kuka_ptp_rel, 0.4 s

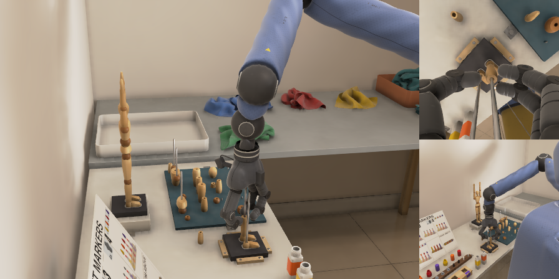R joints 110 15 -115 114 -66 11 -60, 641 31 67, 0 -3 -100, -41 -91 2, 23, tips 0 -23 158, 15 22 160, -15 22 160. Torso joints 565. Camera 471 1027 709, 23 -89 -39, -97 -26 2

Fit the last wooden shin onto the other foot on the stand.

PTP_REL {A1 1.73, A2 2.21, A3 -0.45, A4 -0.73, A5 -0.54, A6 1.67, A7 1.10}
GRIP(22.9)
